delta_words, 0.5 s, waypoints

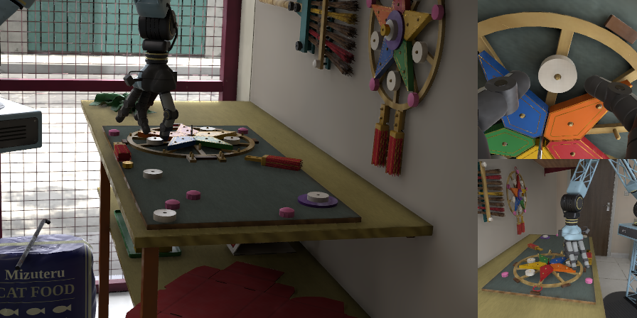R -199 458 2079, 1 100 -1, -67 1 74, 56, tips 0 -40 176, 30 123 159, 0 39 178, -30 122 160. Base. Camera 517, 1 25 97, 100 -5 0

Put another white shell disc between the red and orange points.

R right 17 up 23 near 187 cw 31 open 1t500499500i500503497m500501500r500503497 B500500500
